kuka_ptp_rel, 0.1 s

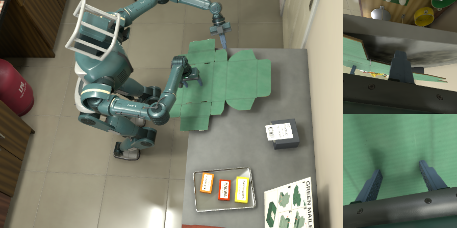R joints 98 17 -97 99 -98 83 -7, 469 -13 837, 25 -1 -97, -97 1 -25, 70. L joints 91 45 -99 62 138 -59 96, 624 218 852, 24 -69 -68, 97 14 20, 0. Torso joints 253. Base. Camera 655 -1036 2591, -15 43 -89, 99 9 -12

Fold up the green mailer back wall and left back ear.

R: PTP_REL {A1 -0.13, A2 0.07, A3 -0.09, A4 0.10, A5 -0.17, A6 -0.13, A7 0.07}
R: GRIP(70.0)
L: PTP_REL {A1 1.77, A2 0.07, A3 -0.70, A4 2.06, A5 -0.41, A6 0.63, A7 2.33}
SET_torso({t1 1.5})
